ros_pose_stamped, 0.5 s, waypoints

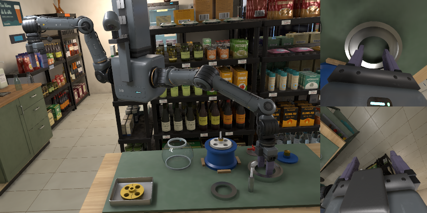R 428 -345 509, 0 0 -100, 0 -100 0, 94. L 209 827 36, 0 0 -100, 76 65 0, 55. Base. Camera 1256 967 716, -79 -51 -34, -52 85 -7
right_pose: {position: {x: 0.4285, y: -0.3454, z: 0.5087}, orientation: {x: 1.000, y: 0.000, z: 0.001, w: 0.000}}
right_gripper: {position: 0.0940}
left_pose: {position: {x: 0.2094, y: 0.8269, z: 0.0359}, orientation: {x: -0.415, y: -0.910, z: 0.000, w: 0.003}}
left_gripper: {position: 0.0551}
base: {forward: 0.0000, left: 0.0000, turn_left: 0.000}

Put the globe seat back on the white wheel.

right_pose: {position: {x: 0.4283, y: -0.3452, z: 0.5087}, orientation: {x: 1.000, y: 0.000, z: 0.001, w: 0.000}}
left_pose: {position: {x: 0.2092, y: 0.8267, z: 0.0360}, orientation: {x: -0.414, y: -0.910, z: 0.000, w: 0.002}}
left_gripper: {position: 0.0751}
